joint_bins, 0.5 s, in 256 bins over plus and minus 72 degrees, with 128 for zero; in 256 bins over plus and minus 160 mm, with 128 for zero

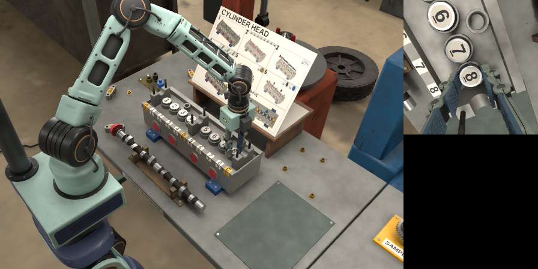R joints -20 46 -49 104 44 51 47, 499 -137 155, 0 0 -100, 99 -12 0, 35. Torso joints 427. Base. Camera -175 -737 1120, 47 53 -71, 75 -66 0

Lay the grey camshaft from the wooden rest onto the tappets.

127 126 127 128 126 130 129 81 128 128 128 128
